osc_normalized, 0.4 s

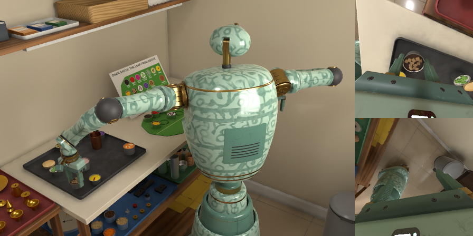R 339 -389 92, 0 0 -100, 0 -100 0, 110. L 56 682 50, -1 0 -100, 69 73 -1, 49. Base. Camera -1211 535 994, 85 -21 -47, -25 -97 -3

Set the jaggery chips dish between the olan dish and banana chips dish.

[0.000, 0.000, 0.000, 0.000, 0.000, 0.000, -1.00, 0.177, -0.180, 0.260, 0.000, 0.000, 0.000, 0.28, 0.000, 0.000, 0.000]
